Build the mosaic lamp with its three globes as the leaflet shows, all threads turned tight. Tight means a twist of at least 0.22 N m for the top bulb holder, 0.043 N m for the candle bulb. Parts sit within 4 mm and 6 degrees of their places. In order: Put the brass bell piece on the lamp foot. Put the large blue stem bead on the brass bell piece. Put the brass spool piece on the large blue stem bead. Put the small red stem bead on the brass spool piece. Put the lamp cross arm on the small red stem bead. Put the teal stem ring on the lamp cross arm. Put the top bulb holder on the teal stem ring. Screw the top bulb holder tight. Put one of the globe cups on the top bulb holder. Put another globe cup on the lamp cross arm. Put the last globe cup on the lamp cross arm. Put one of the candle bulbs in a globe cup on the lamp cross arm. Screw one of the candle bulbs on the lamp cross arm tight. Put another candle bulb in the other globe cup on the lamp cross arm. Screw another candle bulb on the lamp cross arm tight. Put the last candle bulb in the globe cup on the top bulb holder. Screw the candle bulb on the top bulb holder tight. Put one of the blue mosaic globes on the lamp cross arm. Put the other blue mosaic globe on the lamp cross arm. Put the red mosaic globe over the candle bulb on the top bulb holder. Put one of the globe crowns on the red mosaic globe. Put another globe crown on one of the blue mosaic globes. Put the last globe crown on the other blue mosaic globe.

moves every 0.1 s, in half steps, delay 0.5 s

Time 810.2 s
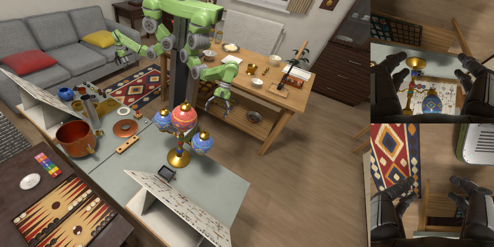C546 R376706615500600500586500449065t518460646i518540646m482540646r482460646e448662596 L562671442484591461592500461095t519555647i518445647m482445647r482556647e539654523

hold
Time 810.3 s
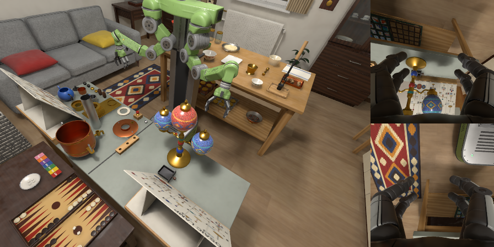C546 R376706615500600500586500449065t518460646i518540646m482540646r482460646e448662596 L562671442484591461592500461095t519555647i518445647m482445647r482556647e539654523

done
